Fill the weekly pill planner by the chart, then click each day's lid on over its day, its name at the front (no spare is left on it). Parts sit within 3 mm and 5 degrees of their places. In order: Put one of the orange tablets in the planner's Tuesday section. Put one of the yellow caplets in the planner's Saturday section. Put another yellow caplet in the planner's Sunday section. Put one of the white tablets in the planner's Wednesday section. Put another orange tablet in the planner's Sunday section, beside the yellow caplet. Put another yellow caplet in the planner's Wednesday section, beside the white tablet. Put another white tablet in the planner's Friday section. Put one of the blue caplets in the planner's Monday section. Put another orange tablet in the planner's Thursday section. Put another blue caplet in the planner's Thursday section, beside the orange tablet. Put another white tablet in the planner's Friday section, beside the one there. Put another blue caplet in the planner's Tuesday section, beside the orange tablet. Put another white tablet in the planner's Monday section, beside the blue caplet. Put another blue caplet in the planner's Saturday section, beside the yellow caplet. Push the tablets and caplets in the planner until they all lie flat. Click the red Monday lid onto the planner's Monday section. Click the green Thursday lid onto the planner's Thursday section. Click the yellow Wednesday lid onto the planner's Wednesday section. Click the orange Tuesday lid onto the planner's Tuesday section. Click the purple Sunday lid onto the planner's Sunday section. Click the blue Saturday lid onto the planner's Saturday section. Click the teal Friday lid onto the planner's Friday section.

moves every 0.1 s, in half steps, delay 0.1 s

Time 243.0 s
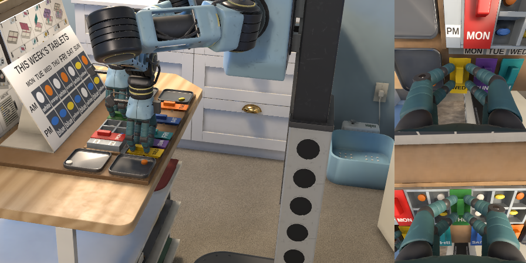C525 R451663624500600500520500598010t519488630i519514631m481513630r481488630e490603690 L470666582500600500519500598016t519516631i519484631m481484631r481516631e465575515

R502500500 Li500505500m500505500r500496500
Lt500501500i500501500m500501500r500496500
R502496500i500502500m500501500 Lt500497499i500505498m500505498r500496499
R502492502t500499500r500499500 L500498502t500492497i500512495m500512495r500489496
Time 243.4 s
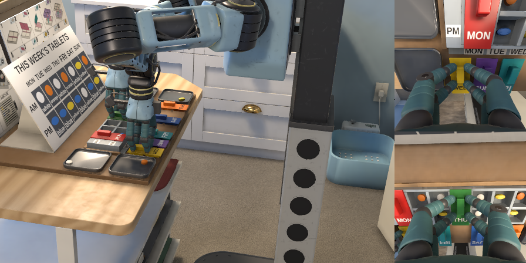C525 R451663624500600500521500598017t519484630i519517630m481517630r481485630e490603690 L470667582500600500519500598012t519514631i519486632m481487632r481514631e465576515

R502486502t500498500m500501500r500498500 L500486502t500487494i500519491m500519491r500483491
R505478503t500498501m500502501r500497501 L501472504t500487494i500520491m500519491r500482491
R510464508i500501501 L496448511e502470502
R520452519 L488430525t500492497i500514494m500512494r500489495
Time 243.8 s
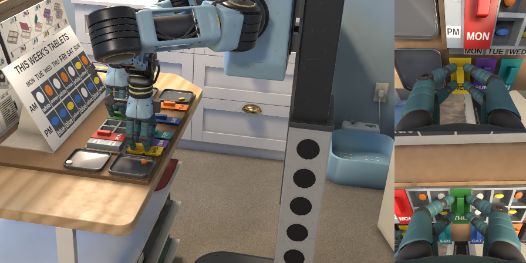C525 R451661624500600500520500598019t519482630i519518630m481517630r481483630e490603690 L470665582500600500519500598008t519512630i519487631m481489631r481512630e465575514

R542456541 L469436550498502500500m500512495
R566470563r500499500 L450452580t499491497i500516493m500514494r500487495
R591484587 L429474613t499492497i500514494m500512495r500488495
R608492604500498498500 L418488633
